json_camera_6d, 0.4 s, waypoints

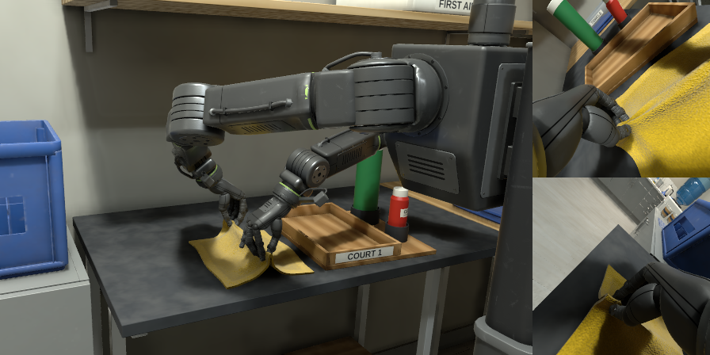R -5 158 1065, -4 97 25, -92 6 -40, 0, tips 14 31 104, 19 44 106, 3 44 104, -11 39 102, -24 74 92. L -84 108 1240, -4 97 26, -88 9 -47, 5, tips 13 -36 103, 18 -52 106, 3 -56 104, -11 -49 102, -23 -50 92. Base. Camera 468, 4 -97 -25
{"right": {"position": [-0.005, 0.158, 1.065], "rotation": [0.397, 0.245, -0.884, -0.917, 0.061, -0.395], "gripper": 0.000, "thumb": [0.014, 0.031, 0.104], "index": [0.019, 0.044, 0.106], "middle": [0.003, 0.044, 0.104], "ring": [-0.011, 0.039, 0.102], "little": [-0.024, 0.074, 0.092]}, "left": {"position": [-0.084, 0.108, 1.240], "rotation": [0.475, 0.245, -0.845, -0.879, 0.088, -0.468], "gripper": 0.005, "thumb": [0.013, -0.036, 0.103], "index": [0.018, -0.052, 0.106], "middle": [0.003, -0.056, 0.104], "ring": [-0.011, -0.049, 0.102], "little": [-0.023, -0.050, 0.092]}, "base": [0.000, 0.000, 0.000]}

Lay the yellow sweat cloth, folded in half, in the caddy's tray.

{"right": {"position": [-0.004, 0.136, 1.058], "rotation": [0.398, 0.243, -0.885, -0.917, 0.063, -0.395], "gripper": 0.000, "thumb": [0.015, 0.053, 0.095], "index": [0.016, 0.028, 0.100], "middle": [0.004, 0.039, 0.102], "ring": [-0.011, 0.039, 0.102], "little": [-0.023, 0.075, 0.092]}, "left": {"position": [-0.083, 0.085, 1.234], "rotation": [0.475, 0.243, -0.846, -0.879, 0.088, -0.468], "gripper": 0.000, "thumb": [0.015, -0.051, 0.096], "index": [0.017, -0.037, 0.101], "middle": [0.003, -0.053, 0.103], "ring": [-0.011, -0.049, 0.102], "little": [-0.023, -0.051, 0.092]}, "base": [0.000, 0.000, 0.000]}
